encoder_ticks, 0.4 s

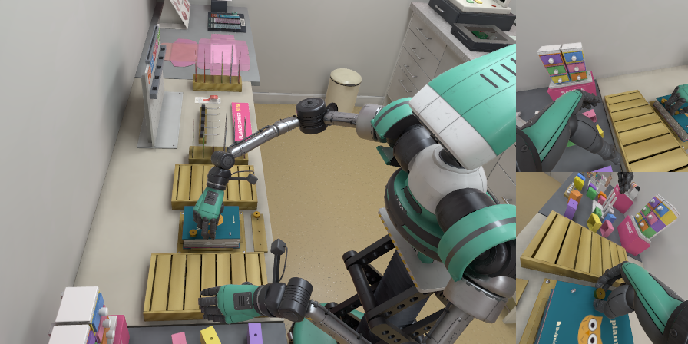R joints 68 49 -77 77 104 -50 -48, 559 -192 36, 1 3 -100, 45 89 4, 20, tips 14 31 125, 24 65 126, 6 67 126, -10 40 66, -21 39 60. L joints 31 24 -14 107 44 -78 37, 547 114 171, 1 -56 -83, -100 0 -1, 96, tips 15 12 123, 21 -106 124, 4 -106 125, -13 -107 122, -28 -104 102. Torso joints 299. Base. Camera 640 631 1001, -18 -73 -65, -98 16 9
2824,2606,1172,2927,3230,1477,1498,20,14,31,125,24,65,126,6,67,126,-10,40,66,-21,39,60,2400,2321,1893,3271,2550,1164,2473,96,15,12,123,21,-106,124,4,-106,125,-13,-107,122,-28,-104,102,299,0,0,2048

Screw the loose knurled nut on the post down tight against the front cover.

2837,2627,1137,2964,3199,1534,1595,2,15,40,123,24,61,125,6,63,125,-10,40,66,-21,39,60,2401,2320,1892,3269,2549,1164,2472,96,15,12,123,21,-106,124,4,-106,125,-13,-107,122,-28,-104,102,299,0,0,2048
